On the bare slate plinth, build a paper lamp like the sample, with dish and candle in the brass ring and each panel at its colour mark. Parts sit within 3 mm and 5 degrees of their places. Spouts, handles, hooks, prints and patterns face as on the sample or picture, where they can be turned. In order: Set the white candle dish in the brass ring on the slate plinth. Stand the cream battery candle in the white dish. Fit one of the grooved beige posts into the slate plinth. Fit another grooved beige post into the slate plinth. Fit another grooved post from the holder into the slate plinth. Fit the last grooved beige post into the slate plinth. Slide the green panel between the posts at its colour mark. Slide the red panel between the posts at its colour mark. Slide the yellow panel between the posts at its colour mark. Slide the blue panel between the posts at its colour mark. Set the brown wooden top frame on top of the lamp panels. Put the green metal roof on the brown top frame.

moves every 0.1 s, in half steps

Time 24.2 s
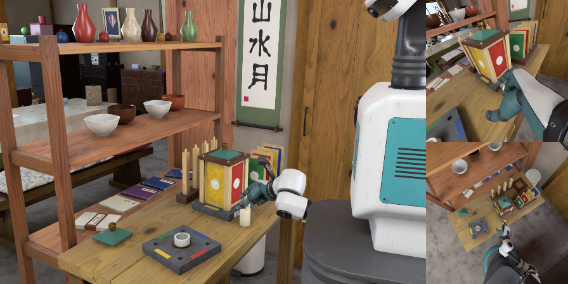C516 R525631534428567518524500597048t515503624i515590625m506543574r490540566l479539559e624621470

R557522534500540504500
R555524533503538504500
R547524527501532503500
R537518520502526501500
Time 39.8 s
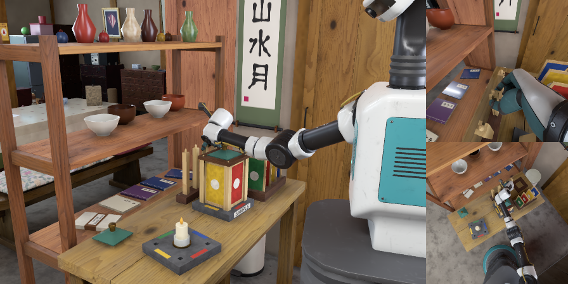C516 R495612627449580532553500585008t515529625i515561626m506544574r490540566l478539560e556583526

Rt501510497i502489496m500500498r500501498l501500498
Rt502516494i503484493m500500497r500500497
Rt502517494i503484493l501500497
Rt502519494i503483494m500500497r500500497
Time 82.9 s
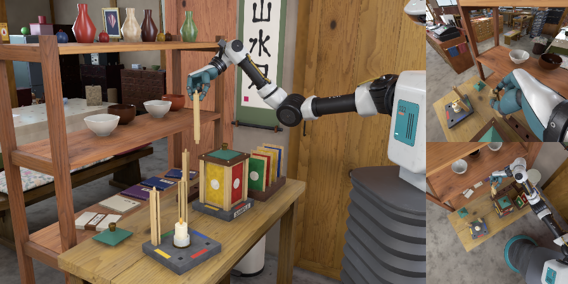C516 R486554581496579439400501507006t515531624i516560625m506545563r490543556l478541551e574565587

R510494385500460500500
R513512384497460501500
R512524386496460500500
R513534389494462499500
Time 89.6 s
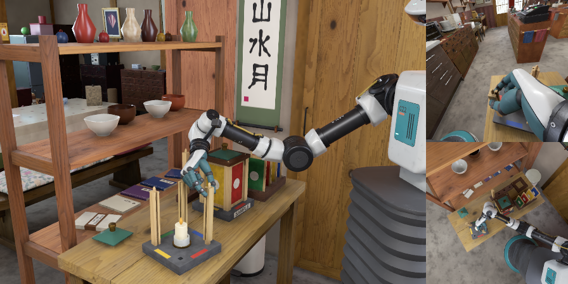C516 R497610506547572449427500432009t516529624i516561625m506545563r490543556l478541551e569592543

R504486497t500496500i500504500
R504474497
R501462498t499499500i499503500m500499504r500498504l500500502
R501460498i499503500m500499506l500499503
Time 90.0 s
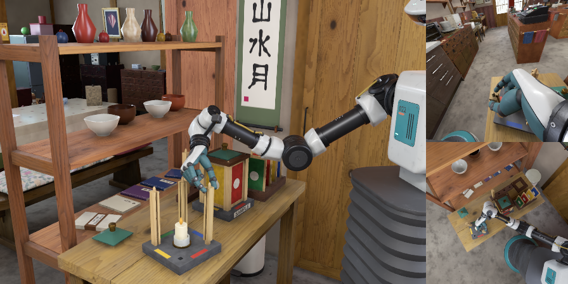C516 R497606506547572449427500432014t515526624i516566626m506544564r490542558l478541552e569592544

R500470496501500498500r500498507l501498506
Rl500499503
Rm500500502
Rm500500502r500500502l500500502
R503496499m500500502r500500502
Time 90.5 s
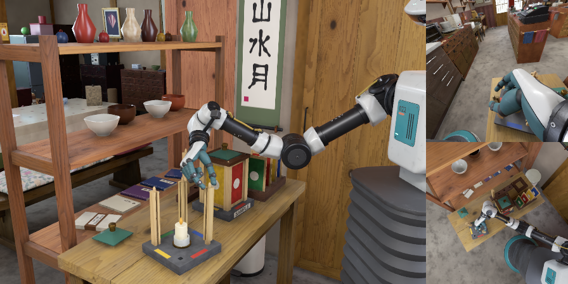C516 R497603505548572449427501432015t515526624i515568626m506543570r490541564l478540557e567590543

R504496500499500502500t500505500i500494500m500500505r500500503l501499504
hold
R504496500499500502500t500505500i500494500
R503498499t500504500i500494500
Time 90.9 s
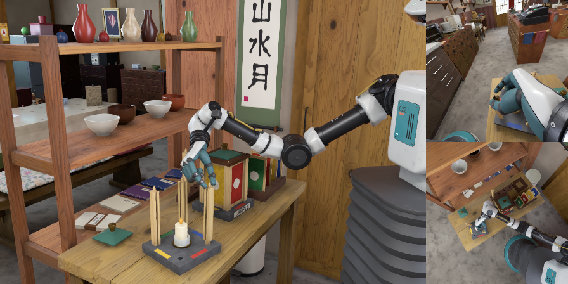C516 R497603506547572449427500432007t515531624i515562626m506543574r490541566l479539560e568591544

R503500499t500504500i501494500
Rt500504500i501494500
R502500496t500504500i501494500
R498500495t500504500i501494500
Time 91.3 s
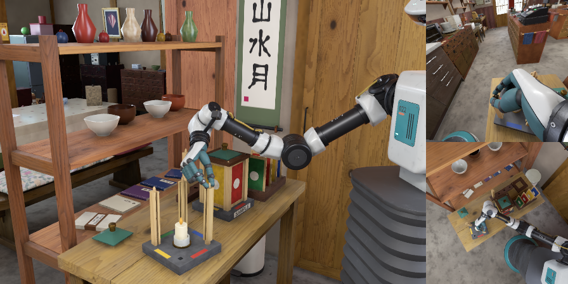C516 R497604506547572449427500432000t515535625i516556626m506543574r490541566l479539560e568591544

R497504496t500505500i500496500
R499510497t500504499i501495498r500500499
R501518498t499508497i501490496m500500498r500500497l500500498
R503524499t499513495i502486494m500500497l501500497
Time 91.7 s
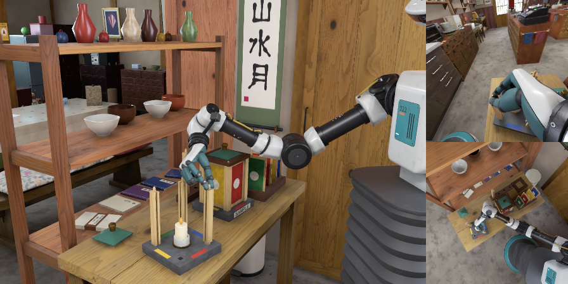C516 R496606505547572449427499432000t517533625i517551625m506543573r490541565l479539559e567590543

R503530499t499516494i502490495m500500497r500500497
R503532499t499515495m500500497r500500497l501501497
R504532497t498515495m500500497r500500497
R505536498t498513496i501488495m500500497r500500497l500500498
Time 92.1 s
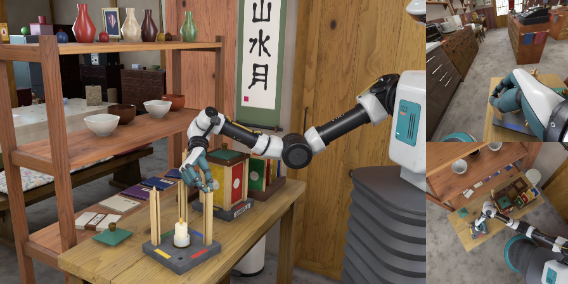C516 R496608505546572448427498432000t520536624i518554625m506544569r490541561l479540555e567590543

R505540498m500500497r500500497l500500498
hold
Rm500500497r500501497l500501498
hold
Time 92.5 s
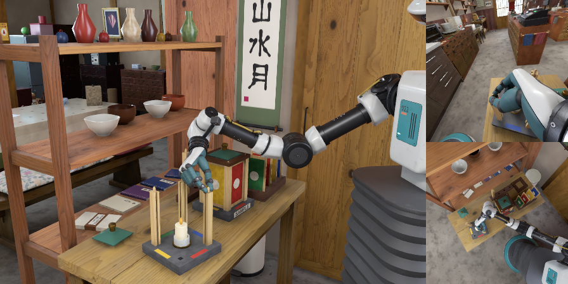C516 R495608505546572448427497432000t519536624i517553625m506544567r490541559l479540553e567590543

Rm500500497l500501498
Rm500501498r499501498
hold
R507538499
R507528499
R507518499
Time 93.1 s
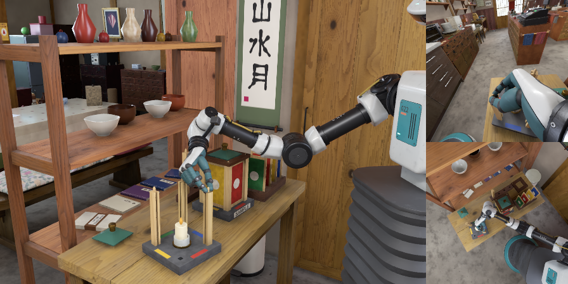C516 R496608506546572448427498432000t519535624i517553625m506545564r490542556l478541551e567590543

R507506499
R504498500
R504496500
hold
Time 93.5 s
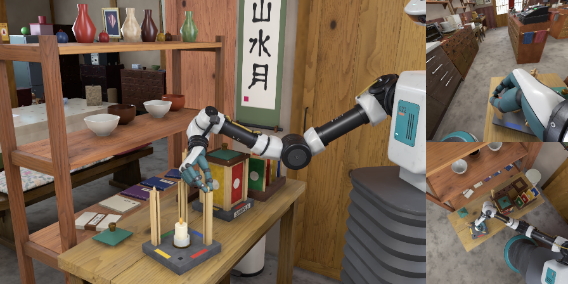C516 R496607506547572449427499432000t517536624i516553625m506545564r490542556l478541551e568590543

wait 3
Rt500508498i501491497m500501499r500501499l500501499
Rt500505499i501494498r500501500l500501500
Rm500500501r500500501l500500501
Rt500507498i501492497
Rt500504499i501496499m500500501l501500500
Rt500501500i500500501m500500499r500500499l500500499
R504496497t500498500i500502500
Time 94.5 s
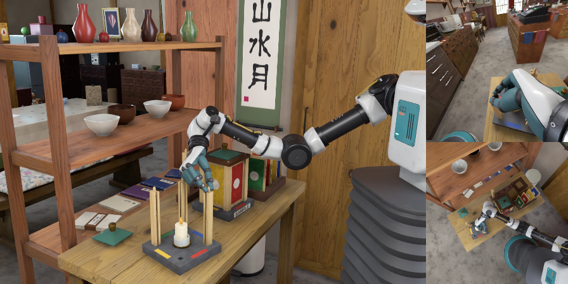C516 R496607506547572449427500432000t517535625i516554626m506545564r490542557l478542552e568591543

R504494497t500496500i499504500m500500499
R503484499t499489500i498513499m500500502r500500502l500500501
R502466501t499475499i499529498m500500504r500499504l501499504
R500452520499508502500t498479499i499523499m500499504r500499503l501499503
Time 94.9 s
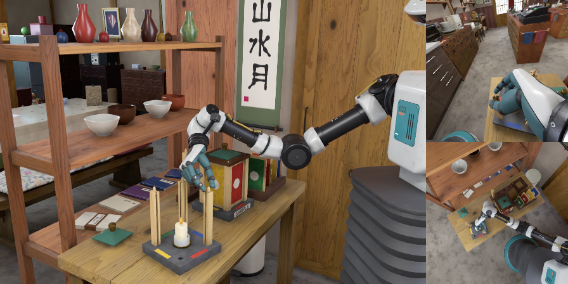C516 R496605506547572449427500432016t516525625i515567626m506545565r490542558l478541552e567590544

R495452553500520500500t499486500i500516500m500499507r500499506l501498505
R493462585500532500500t499496500m500499507l500500503
R490476604498536499500r500499504l500500503
R491488608498538499500m500500503r500500502l500500502
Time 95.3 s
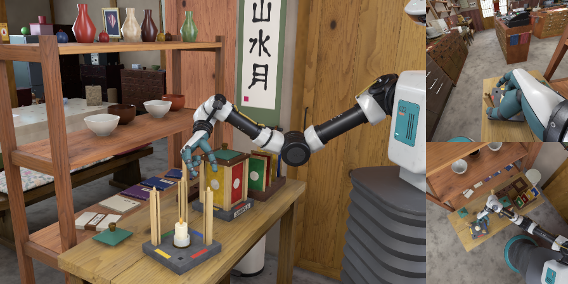C516 R494598520537572441416499446037t515511624i515583625m506544573r490540563l478540557e571591556

R490494606498538499500r500500502
R490498604498540499500r500500502
R490498604498540499500l501500501
R491498607500540500500
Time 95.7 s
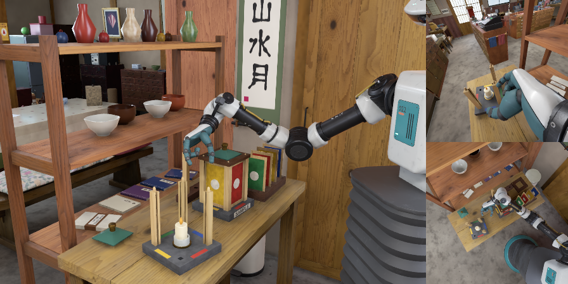C516 R490598541521571432404500470037t515511624i515583625m506544574r490540566l478540558e579591571

R491498607500540500500
R491500607500540500500
R490498604498538499500l500499501
R490500604500538500500
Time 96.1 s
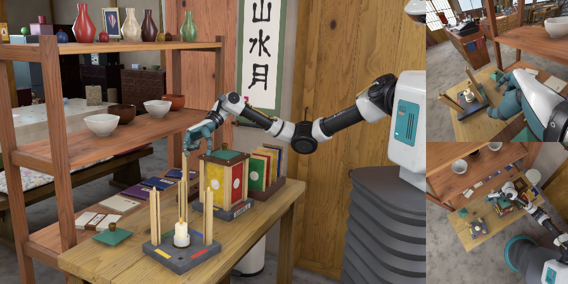C516 R487598562502570429400500497037t515511624i515583625m506544574r490540566l479539559e587589584

R491502602500540500500
R491504602500540500500
R490506601499540502500
R490510599502540501500
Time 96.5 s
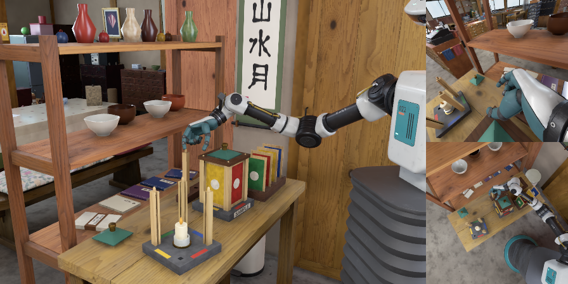C516 R484599583484570431403500523037t515511624i515583625m506544574r490540566l479539560e592586592

R490514595502540501500
R493514585502536501500
R493514570500530500500
R496512551501522498500
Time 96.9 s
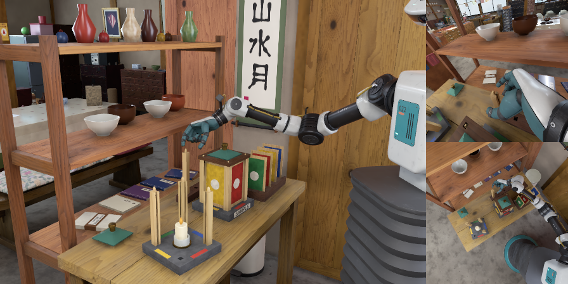C516 R481603601467570437411500546037t515511624i515583625m506544574r490540566l479539560e595584595

R496508531503514499500
R499504515502508501500
hold
hold
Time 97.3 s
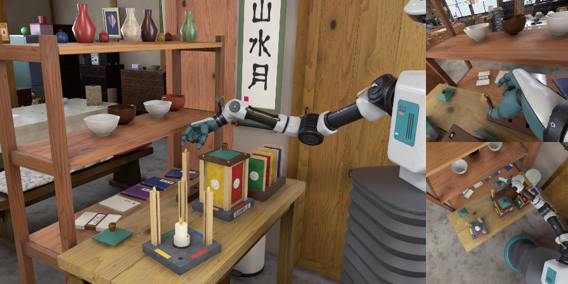C516 R480604605463571440415500552037t515511624i515583625m506544574r490540566l479539560e595585594

hold
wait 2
R495508487t500505500i500495500
R488522474
R481532465i500495500
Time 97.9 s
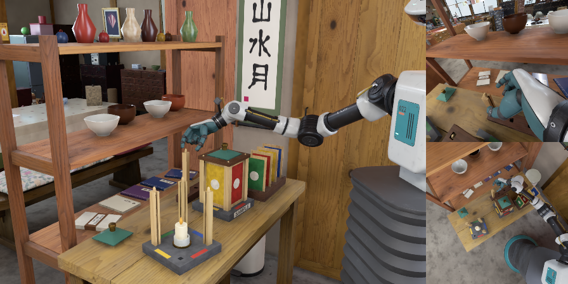C516 R479607604463571440415500552032t515514624i515579626m506544574r490540566l479539560e594586592

R482530467t500504500i500495500
R488524474t500504500i500495500
R494514484i500495500
R498504490t500504500i500494500
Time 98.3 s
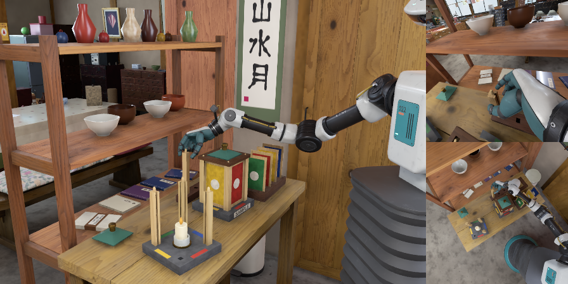C516 R476612599463571440415500552025t515518624i515574626m506544574r490540566l479539560e591589588

Rt500504500i500494500
Rt500504500i500494500
Rt500504500i500494500
Rt500504500i500494500
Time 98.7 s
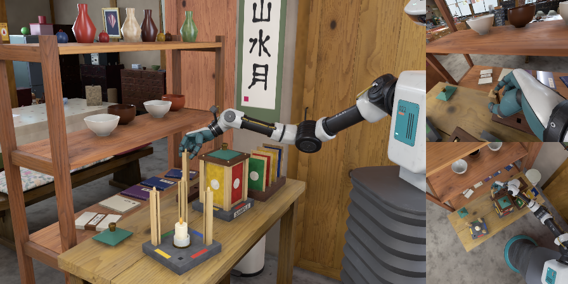C516 R476613598463571440415500552018t515523624i515567626m506544574r490540566l479539560e591590587

Rt500504500i500494500
Rt500505500i501494500
Rt500505500i501494500
Rt500505500i501494500
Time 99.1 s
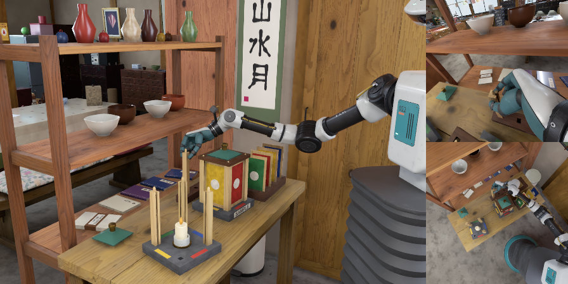C516 R476613598463571440415500552010t515527625i516560626m506544574r490540566l479539560e591590587

Rt500501499i500498499
Rt500507498i501492497m500500499r500500499l500501499
Rt501514496i502486495m500500497r500500497l501500497
Rt502518495i503483494
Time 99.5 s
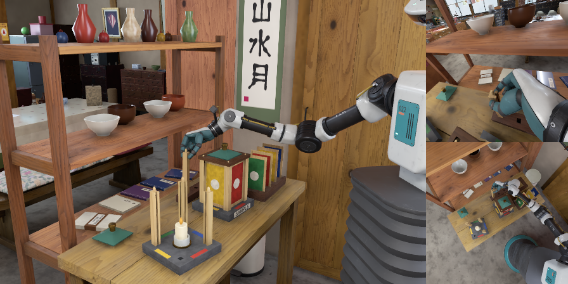C516 R476613598463571440415500552008t515528624i516558625m506544573r490540565l479539559e591590587

Rm500500497r500500497l501501497
Rt502518495i503483494m500500497r500500497l501500497
Ri502483493m500500497
Rm500500497r500500497l500500498
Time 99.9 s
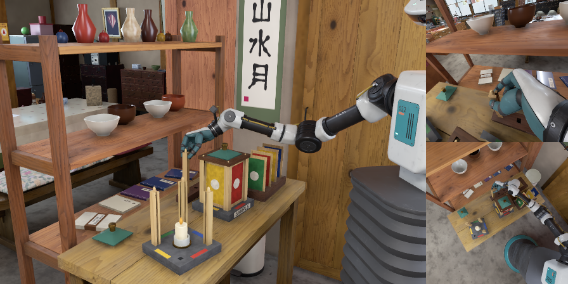C516 R476613598463571440415500552007t515529624i517558626m507544569r490540561l479539555e591590587

hold
R504492497m500500497r500501497l500500498
R504472497
R503450495500502500500m500500497r500501498l500501498
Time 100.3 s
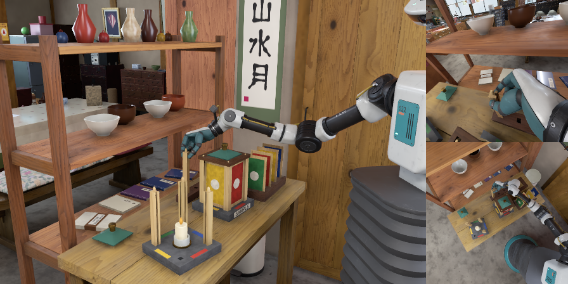C516 R476611598463571440415500552007t515529624i516558625m507544566r490540558l479539553e591589587

R491432473497510501500
R480432449495520502500m500501498r499501498
R474450433493524506500
R475470435495524506500m500501498r499501499l500501499
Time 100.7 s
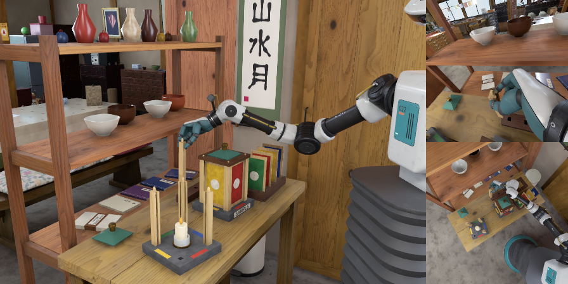C516 R472600591456569442421500561007t515529624i516558625m507545564r490541557l478541552e589591584

R481488451496518505500
R489492468496512503500
R496494485r500502499
hold
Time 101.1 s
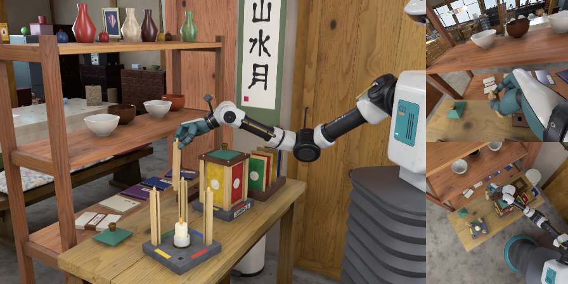C516 R469598584449566445427500568007t515529624i516558625m507545562r490542556l478541551e587595577

hold
hold
hold
B502504498
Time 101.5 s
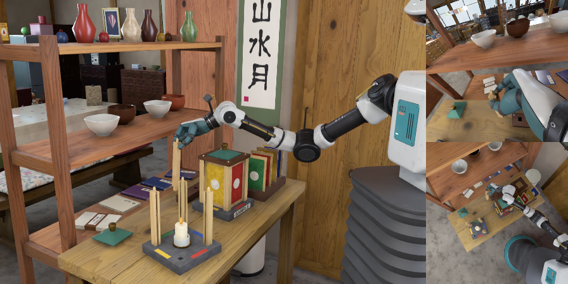C516 R469598584449566445427500568007t515529624i516558625m507545562r490543556l478541551e586595577

B506511493
B510520488
B515528483
B519536478
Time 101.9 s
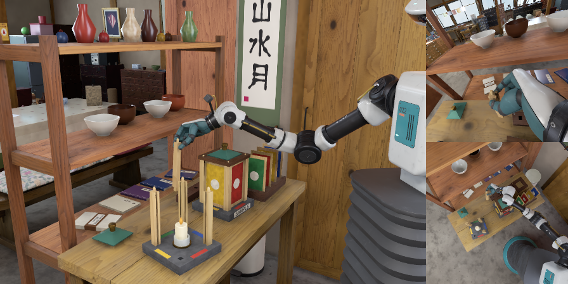C516 R469598582448566446429500570007t515529624i516558625m507545562r490543556l478541551e586595571

B523543474
B526549470
B529553467
B532558463
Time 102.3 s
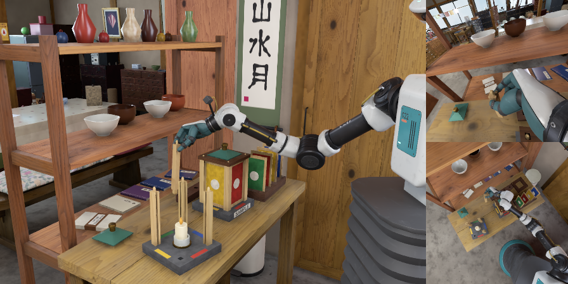C516 R469598576443566451435500576007t515529624i516558625m507545562r490543556l478541551e585595555

B533561462
B535564461
B536565460
B536565459
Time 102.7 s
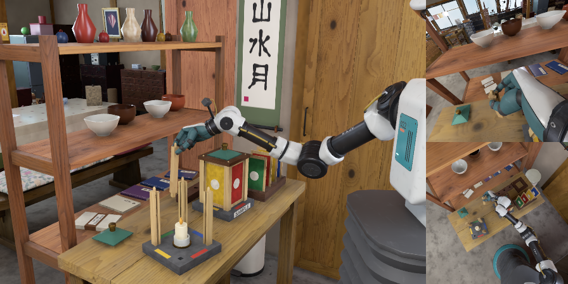C516 R468598567438566458444500583007t515529624i516558625m507545562r490543556l478541551e581595535

B536564459
B534562462
B533560463
B530555466
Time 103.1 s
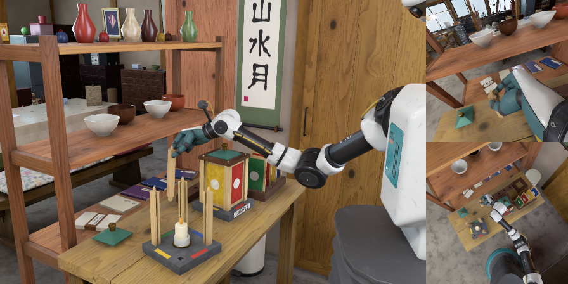C516 R466598559434566465453500588007t515529624i516558625m507545562r490543556l478541551e575595514

B527550468
B524545472
B520538477
B517531481
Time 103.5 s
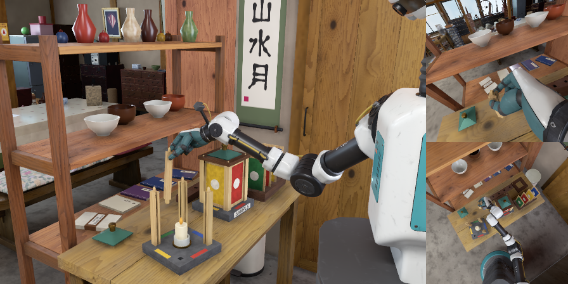C516 R465598554431566470461500592007t515529624i516558625m507545562r490543556l478541551e570595500

B512523486
B508515490
B503507496
Rt503518495i503484494
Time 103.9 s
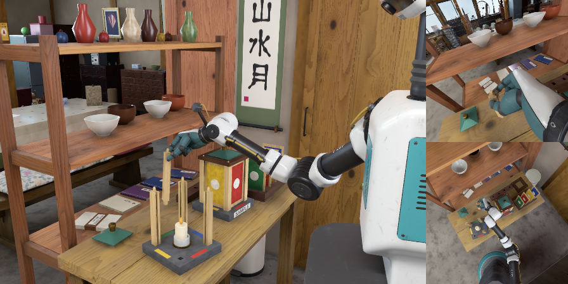C516 R464598552430566472463500593007t515529624i516558625m507545562r490543556l478541551e568595495

hold
hold
hold
hold
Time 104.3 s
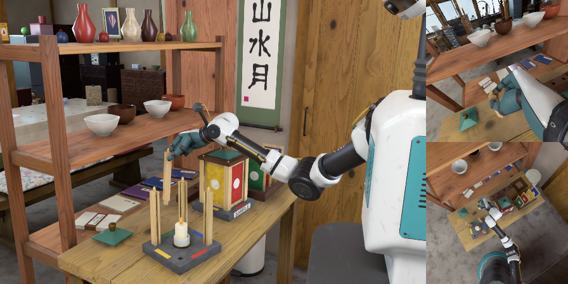C516 R464599552430566472463500593007t515529624i516558626m507545562r490543556l478541551e567595495

hold
hold
hold
R503486479500496500500
